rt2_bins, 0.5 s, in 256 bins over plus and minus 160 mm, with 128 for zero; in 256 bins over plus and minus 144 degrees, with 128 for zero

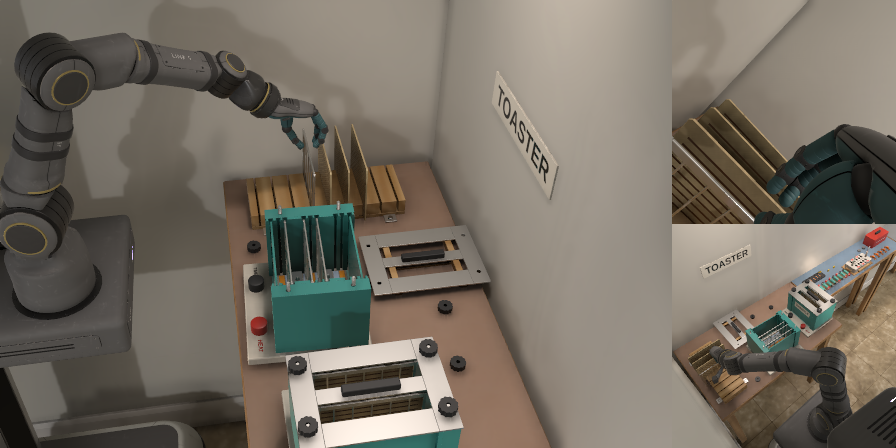R 524 187 164, 21 -1 -98, 98 -1 21, 15, tips 13 26 104, 18 54 106, 3 53 105. Base. Camera 368 -1020 1009, 13 75 -65, 99 -17 0

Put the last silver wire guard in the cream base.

0 128 130 114 128 128 128 205 128 128 128 128 128 128 128 128 128 128 128 128
